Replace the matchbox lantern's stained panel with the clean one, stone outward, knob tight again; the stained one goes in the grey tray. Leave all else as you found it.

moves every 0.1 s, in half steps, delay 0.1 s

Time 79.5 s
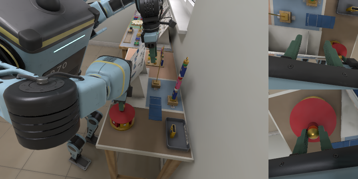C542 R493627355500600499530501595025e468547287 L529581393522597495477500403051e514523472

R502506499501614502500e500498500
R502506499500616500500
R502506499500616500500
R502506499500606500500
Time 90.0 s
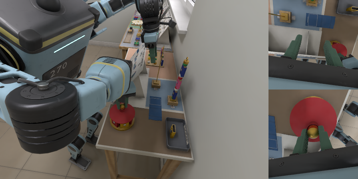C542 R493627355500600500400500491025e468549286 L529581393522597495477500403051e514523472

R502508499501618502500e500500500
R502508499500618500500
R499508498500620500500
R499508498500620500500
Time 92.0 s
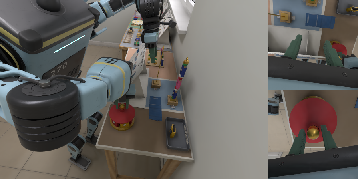C542 R493628355500600499599500510036e469548287 L529581393522597495477500403051e514523473

R500500500500496500500
R500500500500462500500
R500500500500416500500
R500498500500392500500
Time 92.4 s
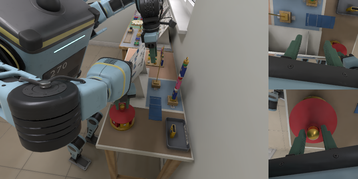C542 R493628355500600500592500540036e469549286 L529581393522597495477500403051e514523473

R500498500500388500500e499496498
R500500500500386500500
R500500500500386500500
R500500500500386500500
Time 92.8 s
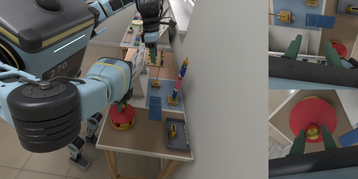C542 R493628355500600500530501595036e468549286 L529581393522597495477500403051e514523472

R500498500500386500500e500498500
R500500500500386500500
R500500500502386499500
R500498500502386499500e499500498
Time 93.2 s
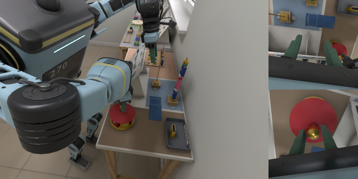C542 R493627355500600500447500585036e468550286 L529581393522597495477500403051e514523472

R500498500499386498500
R500500500499386498500
R500500500500386500500e499496498
R500500500500386500500
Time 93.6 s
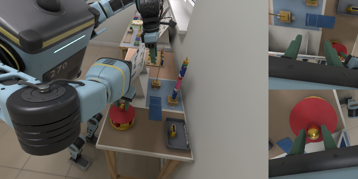C542 R493627355500600500401500516036e468549286 L529581393522597495477500403051e514523473

R501498502500386500500
R500500500500386500500
R500500500500386500500e500498500
R500500500500386500500
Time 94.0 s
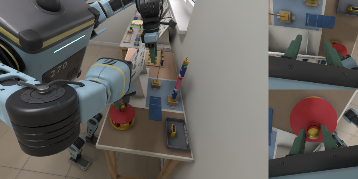C542 R493627355500600500424500435036e468549285 L529582393522597495477500403051e514523472

R500498500499386498500
R500498500499388498500
R500500500500386500500e500500500
R500500500500386500500
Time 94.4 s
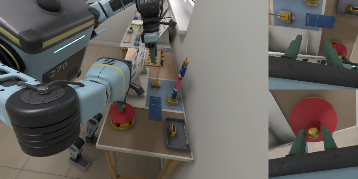C542 R493627355500600501499501400036e468550285 L529581393522597495477500403051e514523472

R500500500499386498500
R500500500499386498500e500500500
R499500498498390501500
R500500500498426501500
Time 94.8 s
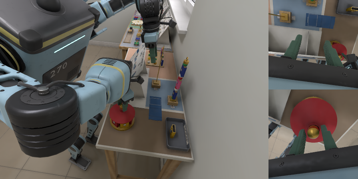C542 R493627355500600500575500434036e468550285 L529581393522597495477500403051e514523473

R500500500500470500500
hold
hold
R500500500500502500464
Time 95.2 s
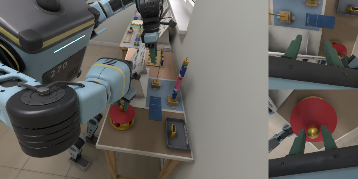C542 R493627355500600500583500444036e468550285 L529581393522597495477500403051e514523472

hold
R500500500500500500500
hold
R500500500500502500500
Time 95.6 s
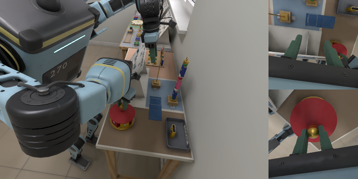C542 R493627355500600500583500444025e468550285 L529581393522597495477500403051e514523472

R500502500500538500500e500498500
R500506500500584500500
R500508500500610500500e500496500
R502508499500616500500
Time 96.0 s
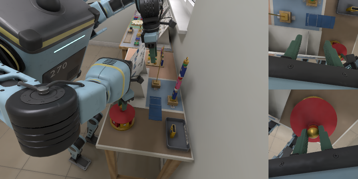C542 R493627355500600500544500410025e468550285 L529581393522597495477500403051e514523472

R502510499501616502500
R502510499501616502500
R502510499500616500500e501502502
R502510499500614500500e501500502
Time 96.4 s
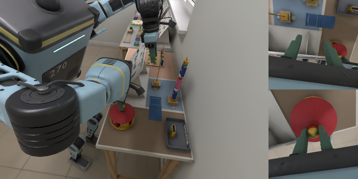C542 R493627355500600500460500408025e468550286 L529581393522597495477500403051e514523472

R502510499500616500500e501500502
R502510499500616500500
R502510499501614502500
R502510499501616502500
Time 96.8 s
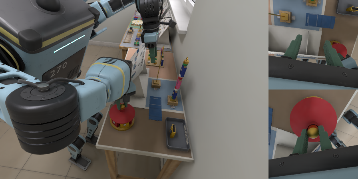C542 R493627355500600500404500471025e468550286 L529581393522597495477500403051e514523472

R500510497500616500500e501504502
R500510497500616500500e500498500
R500510497500616500500
R500510497500616500500
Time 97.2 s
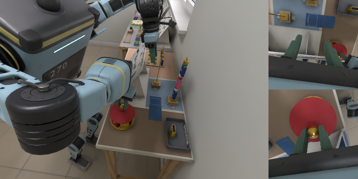C542 R493627355500600500416500554025e468549286 L529581393522597495477500403051e514523473

R499510498500616500500
R499510498500616500500e501502502
R499510498501616502500e500498500
R499510498501616502500
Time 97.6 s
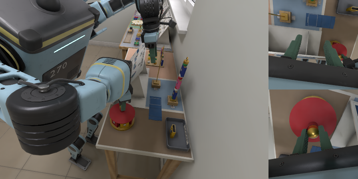C542 R493627355501600500488500599025e468549286 L529581393522597495477500403051e514523472

R499510498501614502500
R499510498501616502500
R500510500501616502500e501502502
R500508500501614502500
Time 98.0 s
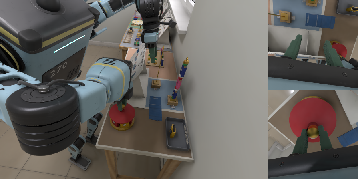C542 R493627355500600500567500574025e468549286 L529581393522597495477500403051e514523472

R500506500501598502500
R500502500501576502500
R500500500501558502500
R500500500500544500500
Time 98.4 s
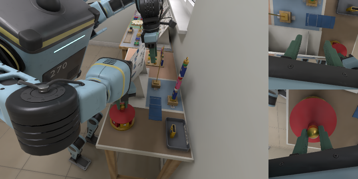C542 R494627355500600500597500522025e468550285 L529581393522597495477500403051e514523472

R500500500500528500500
hold
R500500500
hold
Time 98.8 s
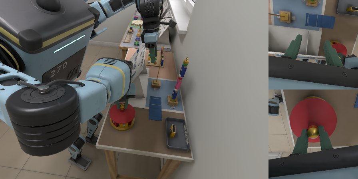C542 R493627355500600500599500510025e468550285 L529581393522597495477500403051e514523472

R498500501500500500535
hold
R500500500
hold
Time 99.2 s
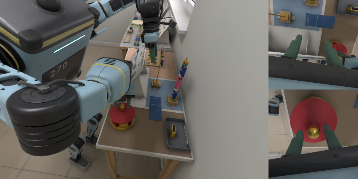C542 R493627355500600500600500510060e468550286 L529581393522597495477500403051e514523472

hold
R500484500
R500464500
R497438500e491460495
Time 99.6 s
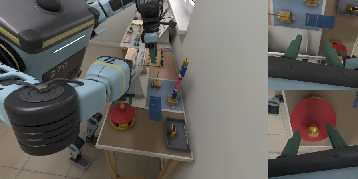C542 R493623355500600500599500510060e468548285 L529581393522597495477500403051e514523472

R493416504e490446498
R476412509e486446499
R460420515e486452499
R459438516e490462503
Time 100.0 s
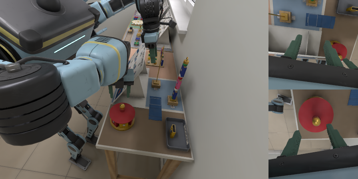C542 R489605357500600500600500510060e465536285 L529581393522597495477500403051e514523472

R467458514e494474505
R481480508e497488503
Re498494501
hold
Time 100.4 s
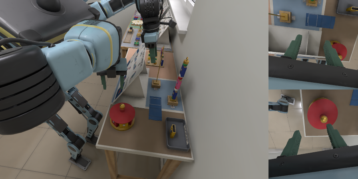C542 R484599359500600500600500510060e464533285 L529581393522597495477500403051e514523472

hold
hold
hold
hold
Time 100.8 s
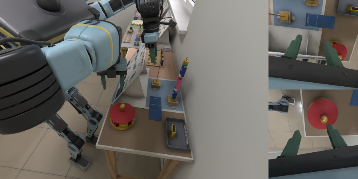C542 R484599359500600500600500510060e464533285 L529581393522597495477500403051e514523472

hold
hold
hold
hold
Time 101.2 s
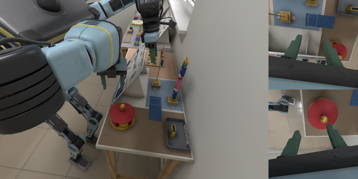C542 R484599359500600500600500510060e464533285 L529581393522597495477500403051e514523473

done
